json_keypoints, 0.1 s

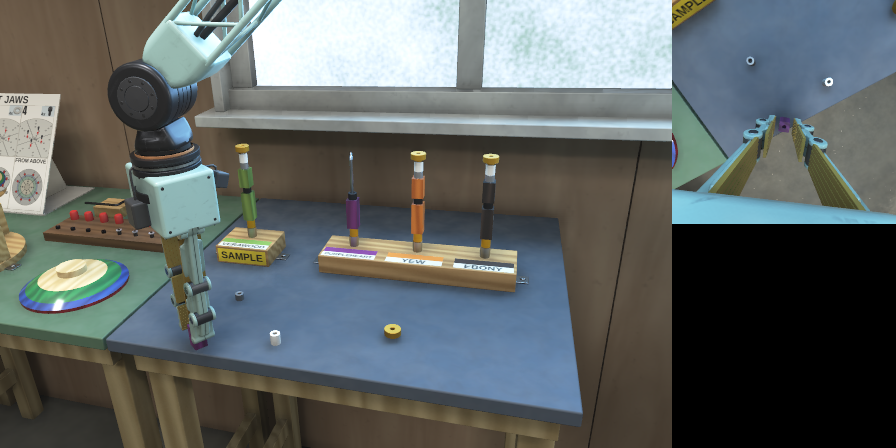R 988 87 47, 0 0 -100, -79 61 1, 34. Base. Camera 562 721 515, 27 -87 -41, -96 -28 -5
{"arm": {"points": [988.2, 86.8, 166.8, 1009.1, 70.6, 46.7, 966.1, 103.8, 47.0]}, "base": [0.0, 0.0, 0.000]}

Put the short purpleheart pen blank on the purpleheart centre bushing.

{"arm": {"points": [987.1, 87.2, 160.8, 1001.2, 76.7, 40.9, 974.0, 97.7, 40.8]}, "base": [0.1, 0.0, 0.000]}
